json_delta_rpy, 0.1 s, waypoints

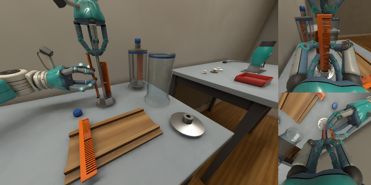R 528 3 205, 0 1 -100, 98 21 0, 4, tips 0 -7 123, 8 0 123, 0 10 123, -9 0 123. L 531 33 124, -3 -100 1, -70 3 71, 33, tips 0 23 122, 24 0 122, 0 -24 122, -23 0 122. Base. Head -18 28. Camera 164 -28 231, 84 -27 -47, -31 -95 0

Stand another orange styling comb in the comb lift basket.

{"right": {"position": {"x": -0.5, "y": -0.3, "z": -3.6}, "rotation": {"roll": -0.2, "pitch": 0.2, "yaw": 0.4}, "grip": 0.00, "thumb": {"thumb_x": -1.0, "thumb_y": 15.1, "thumb_z": -9.2}, "index": {"index_x": -21.9, "index_y": 2.0, "index_z": -14.9}, "middle": {"middle_x": -2.0, "middle_y": -25.0, "middle_z": -18.0}, "ring": {"ring_x": 22.1, "ring_y": 3.0, "ring_z": -14.1}}, "left": {"position": {"x": -0.4, "y": -0.7, "z": -8.0}, "rotation": {"roll": 0.8, "pitch": -0.2, "yaw": 0.0}, "grip": 0.15, "thumb": {"thumb_x": 0.0, "thumb_y": -17.3, "thumb_z": -8.9}, "index": {"index_x": -25.6, "index_y": 0.0, "index_z": -13.7}, "middle": {"middle_x": 0.0, "middle_y": 25.6, "middle_z": -13.8}, "ring": {"ring_x": 25.4, "ring_y": 0.0, "ring_z": -13.7}}, "head": {"pan": 0.2, "tilt": -0.2}}
